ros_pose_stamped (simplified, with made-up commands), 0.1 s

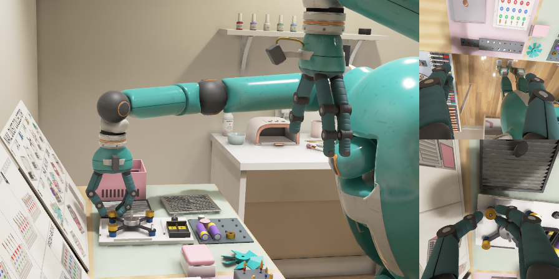R 634 -193 46, 1 -1 -100, -100 -8 -1, 21, tips 0 -20 146, 12 18 147, -12 18 147. L 383 302 318, 0 0 -100, 0 -100 0, 126, tips 0 75 145, 12 -74 147, -12 -74 147. Base. Camera 746 1070 481, -25 -95 -21, -97 25 4
right_pose: {position: {x: 0.6341, y: -0.1927, z: 0.0455}, orientation: {x: -0.736, y: 0.677, z: -0.006, w: 0.001}}
right_gripper: {position: 0.0206}
right_thumb: {thumb_x: 0.0000, thumb_y: -0.0196, thumb_z: 0.1458}
right_index: {index_x: 0.0115, index_y: 0.0183, index_z: 0.1465}
right_middle: {middle_x: -0.0115, middle_y: 0.0180, middle_z: 0.1467}
left_pose: {position: {x: 0.3833, y: 0.3020, z: 0.3180}, orientation: {x: 1.000, y: 0.000, z: 0.000, w: 0.002}}
left_gripper: {position: 0.1261}
left_thumb: {thumb_x: 0.0000, thumb_y: 0.0751, thumb_z: 0.1454}
left_index: {index_x: 0.0115, index_y: -0.0740, index_z: 0.1465}
left_middle: {middle_x: -0.0115, middle_y: -0.0740, middle_z: 0.1465}
base: {forward: 0.0000, left: 0.0000, turn_left: 0.000}

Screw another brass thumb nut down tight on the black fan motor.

right_pose: {position: {x: 0.6340, y: -0.1927, z: 0.0435}, orientation: {x: -0.779, y: 0.627, z: -0.002, w: -0.001}}
right_gripper: {position: 0.0207}
right_thumb: {thumb_x: 0.0000, thumb_y: -0.0195, thumb_z: 0.1459}
right_index: {index_x: 0.0115, index_y: 0.0176, index_z: 0.1468}
right_middle: {middle_x: -0.0115, middle_y: 0.0173, middle_z: 0.1466}
left_pose: {position: {x: 0.3833, y: 0.3020, z: 0.3183}, orientation: {x: 1.000, y: 0.000, z: 0.000, w: 0.002}}
base: {forward: 0.0000, left: -0.0001, turn_left: 0.000}
